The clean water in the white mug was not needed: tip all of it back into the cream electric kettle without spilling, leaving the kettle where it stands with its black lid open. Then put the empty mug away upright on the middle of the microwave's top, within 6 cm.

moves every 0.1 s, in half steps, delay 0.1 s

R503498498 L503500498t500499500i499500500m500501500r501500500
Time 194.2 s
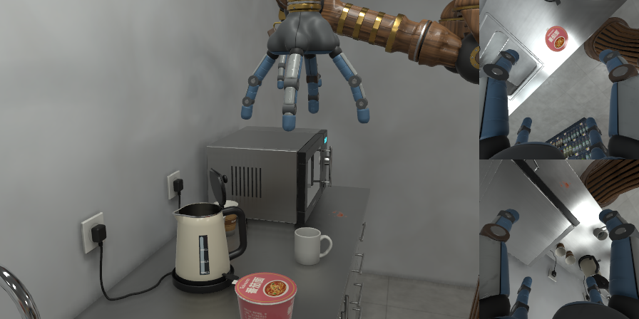C513 R547527671500600500468500405195t500390679i609500679m500609679r391500679e631473731 L535527467500600500532500595195t500610679i610500679m500390679r390500679e550471568

R508498502 L505502504t500494500i494500500m500506500r506500500
R518498505 L505508511502496499500t500488500i488500500m500512500r512500500
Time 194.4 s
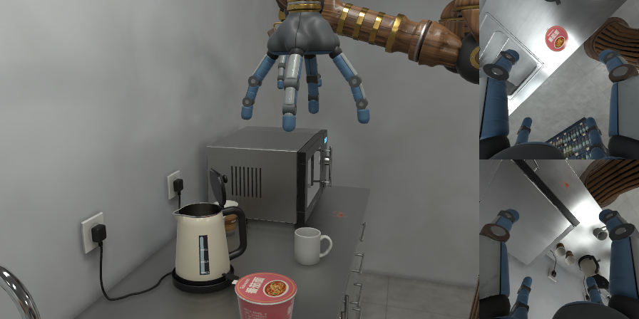C513 R547526671500600500468500405195t500390679i609500679m500609679r391500679e631473731 L535527467500600500532500595195t500608679i608500679m500392679r392500679e550471568

R535500510 L508520526503492498500t500489500i488500500m500512500r512500500
R553500515 L510534541505490497500t500491500i489500500m500511500r511500500
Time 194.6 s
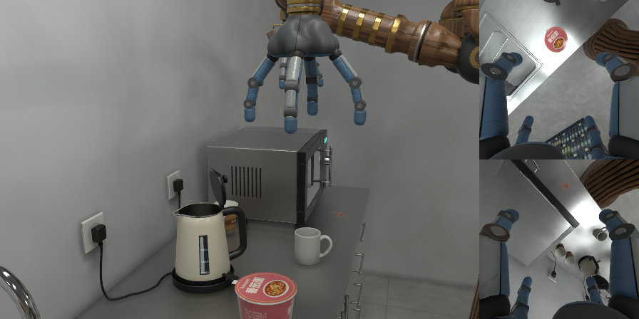C513 R549527672500600500468500405195t500390679i609500679m500609679r391500679e632473732 L535529469501600501530499595181t500600679i600500679m500400679r400500679e550472569

R570498523e552502528 L512546557507486496500t500495500i489500500m500511500r511500500
R586498529e567504532 L513556570508482494500t500495500i489500500m500511500r511500500
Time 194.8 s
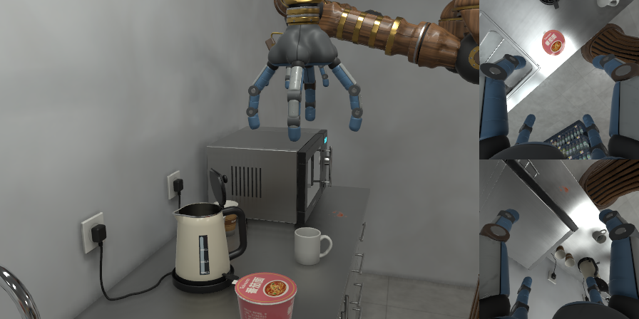C513 R555527674500600500468500405195t500390679i609500679m500609679r391500679e637474735 L536533474502600503526496596170t500595679i594500679m500406679r406500679e550475572

R594498529e577506533 L517560575508480494500t500494500i489500500m500511500r511500500e520538556
R596498530e579508532 L515562577511478495500t500493500i489500500m500511500r511500500e524536554
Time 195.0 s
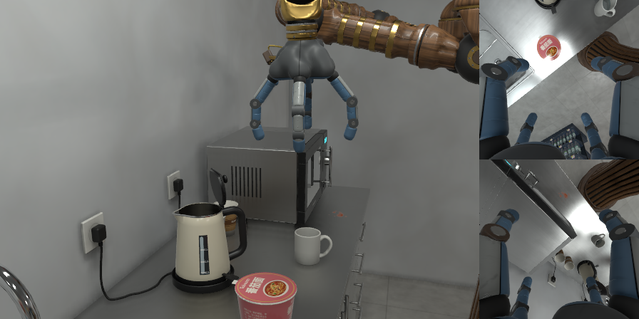C513 R568527678499600500468500405195t500390679i609500679m500609679r391500679e650474740 L538542485504600507516492598157t500591679i585500679m500415679r415500679e554481581

R594498529e581510528 L515564577511478495500t500492500i489500500m500511500r511500500e530508549
R593500527e583512524 L514564575510480493500t500492500i488500500m500512500r512500500e535492549
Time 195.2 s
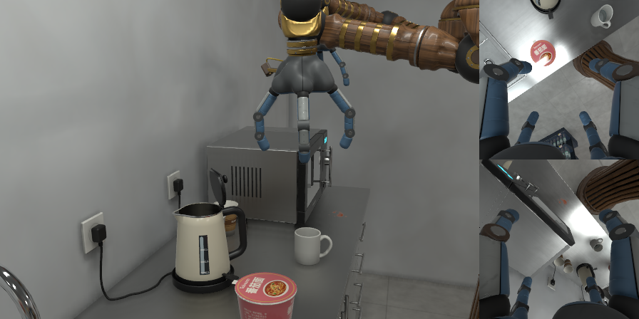C513 R576527681499600500468500405195t500390679i609500679m500609679r391500679e655474742 L539547491505599511509489599148t500588679i580500679m500420679r420500679e555483583

R594498526e585514520 L514564575510480493500t500491500i488500500m500512500r512500500e532508548
R594498526e591506514 L513564573510480493500t500491500i495500500m500505500r505500500e528528546
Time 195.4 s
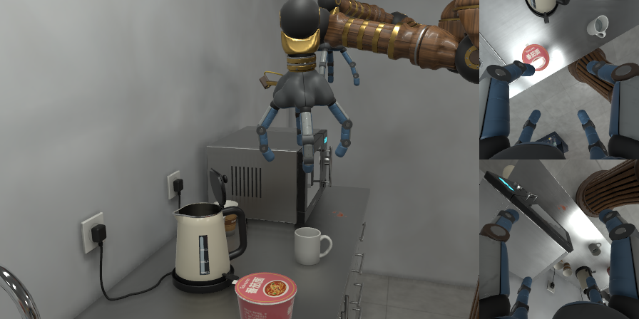C513 R586527684499600500468500405195t500390679i609500679m500609679r391500679e666475745 L541554500507599515501485599136t500582679i573500679m500427679r427500679e559482589

R586498525e595478502 L513564573510480493500t500491500i495500500m500505500r505500500e529532543
R571498520e583474498 L513564573511480495500t500491500e530530542
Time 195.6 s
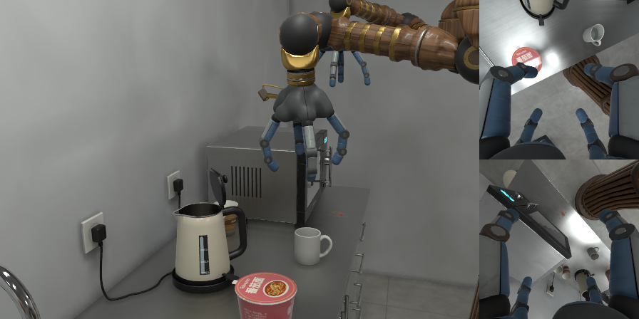C513 R596527688499600500468500405195t500390679i609500679m500609679r391500679e677476747 L542561509508598518493482598126t500576679i569500679m500431679r431500679e562485594

R554498512e555492500 L514566572511480495500t500500499i499500500m500501500r501500500e531530539
R533498507 L513568573511480495500t500492499i485500498m500515498r515500498e532526537
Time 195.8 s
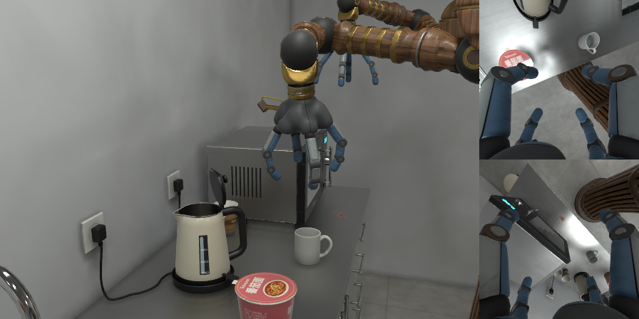C513 R603527690499600500468500405195t500390679i609500679m500609679r391500679e688473747 L543569518509597523485479597119t500571679i567500679m500433679r433500679e566488599

R517498503 L512568572509480496500t500497500i499500500m500501500r501500500e533524536
R506498498 L512566572508480494500t500495500
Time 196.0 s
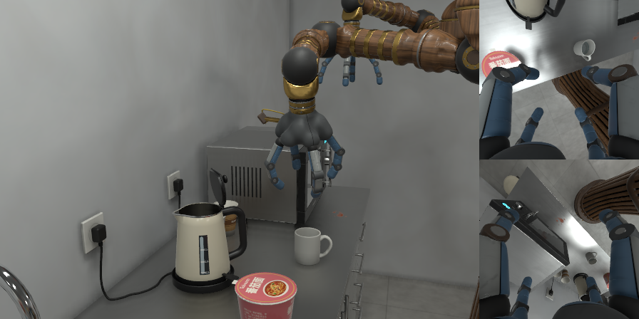C513 R606527691500600500468500405195t500390679i609500679m500609679r391500679e692474746 L545576527509596527477476594110t500569678i561500678m500439678r439500678e569491603

L515564574510480493500
L517564573511480495500t500499500
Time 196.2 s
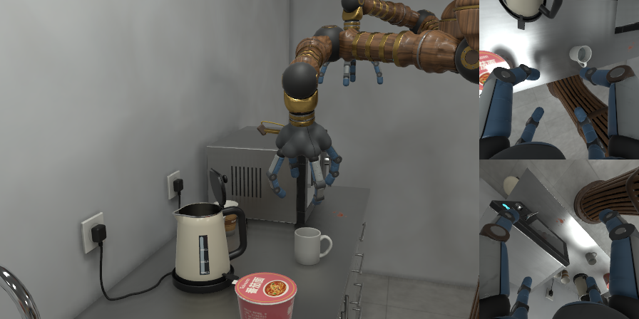C513 R606527691500600500468500405195t500390679i609500679m500609679r391500679e693474746 L546584535510595530469474591112t500567679i565500679m500435679r435500679e573494607

L517564573509480496500e535516527
L517564573509480496500e533510528
